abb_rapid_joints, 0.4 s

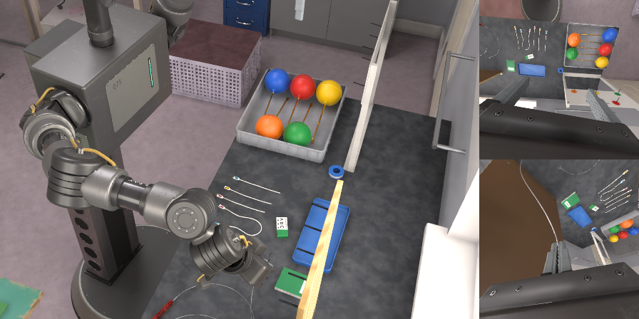R joints 122 34 -132 58 -44 56 68, 697 -325 1245, 23 54 -81, -93 38 -1, 1. L joints 158 0 143 74 84 77 -131, 479 349 1441, 0 0 -100, 0 100 0, 110. Torso joints 816. Base. Camera 946 -923 2234, -32 61 -72, 88 48 1
T_ROB_R: MoveAbsJ [122.1,33.7,-131.7,58.2,-44.5,56.2,68.5], vmax, fine, tool0;
T_ROB_R: g_MoveTo 1.5;
T_ROB_L: MoveAbsJ [157.9,-0.4,142.7,73.7,84.0,76.5,-131.3], vmax, fine, tool0;
T_ROB_L: g_MoveTo 110.0;
Set_torso [816.4];
Set_base [0.0,0.0,0.0];

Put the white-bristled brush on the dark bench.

T_ROB_R: MoveAbsJ [121.2,21.6,-143.2,51.1,-48.0,65.9,54.0], vmax, fine, tool0;
T_ROB_R: g_MoveTo 0.1;
T_ROB_L: MoveAbsJ [158.0,-0.3,142.8,73.7,84.0,76.6,-131.3], vmax, fine, tool0;
